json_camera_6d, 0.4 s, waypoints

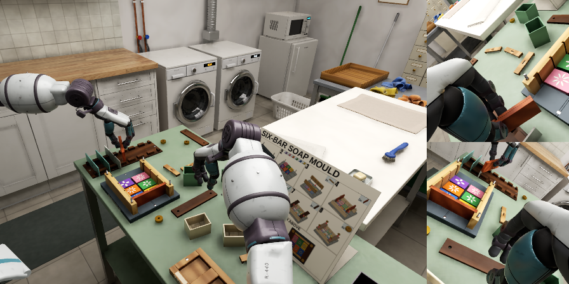R -22 129 933, -4 85 52, -59 -44 68, 19, tips 21 38 153, 34 77 155, 9 78 154. L -378 6 1162, -4 85 52, -95 13 -29, 6, tips 22 -45 153, 33 -72 154, 9 -71 155. Base. Camera 728, 4 -86 -52
{"right": {"position": [-0.022, 0.129, 0.933], "rotation": [-0.804, 0.277, -0.526, -0.593, -0.439, 0.675], "gripper": 0.019, "thumb": [0.021, 0.038, 0.153], "index": [0.034, 0.077, 0.155], "middle": [0.009, 0.078, 0.154]}, "left": {"position": [-0.378, 0.006, 1.162], "rotation": [0.319, 0.509, -0.799, -0.947, 0.132, -0.294], "gripper": 0.006, "thumb": [0.022, -0.045, 0.153], "index": [0.033, -0.072, 0.154], "middle": [0.009, -0.071, 0.155]}, "base": [0.000, 0.000, 0.000]}

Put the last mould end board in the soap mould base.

{"right": {"position": [-0.022, 0.130, 0.934], "rotation": [-0.804, 0.276, -0.526, -0.593, -0.439, 0.675], "gripper": 0.018, "thumb": [0.021, 0.039, 0.153], "index": [0.034, 0.078, 0.155], "middle": [0.009, 0.078, 0.154]}, "left": {"position": [-0.349, 0.012, 1.098], "rotation": [-0.266, 0.490, -0.830, -0.963, -0.171, 0.207], "gripper": 0.000, "thumb": [0.023, -0.062, 0.147], "index": [0.032, -0.064, 0.152], "middle": [0.008, -0.061, 0.151]}, "base": [0.000, 0.000, 0.000]}
